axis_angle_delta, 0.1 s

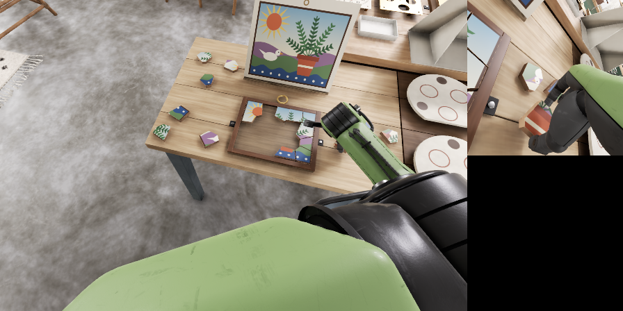R 344 -464 46, -30 -22 -93, 63 -78 -2, 34, tips 15 13 124, 15 78 125, 7 45 63, -10 43 56. Base. Head -17 64. Camera 109 -19 681, 42 -13 -90, -30 -95 0

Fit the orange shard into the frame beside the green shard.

position: -2.5 4.9 0.3; rotation: 0.77 -0.02 0.63 4.7; gripper: 1.8; thumb: 0.1 1.3 -0.1; index: 0.1 -1.2 -0.1; middle: 0.0 0.0 0.0; ring: 0.0 0.0 0.0
head: -0.1 0.0
